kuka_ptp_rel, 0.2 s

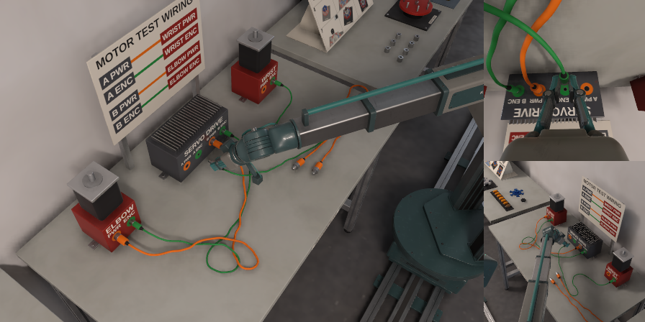R joints -13 83 176 173 -34 -61 62, 944 87 59, 49 -39 -78, 62 78 0, 14. Torso joints 648. Base. Camera 920 973 1152, -3 -63 -77, -100 6 0

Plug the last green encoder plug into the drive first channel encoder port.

PTP_REL {A1 0.35, A2 0.11, A3 2.8, A4 2.8, A5 -0.01, A6 -0.16, A7 0.08}
GRIP(0.0)
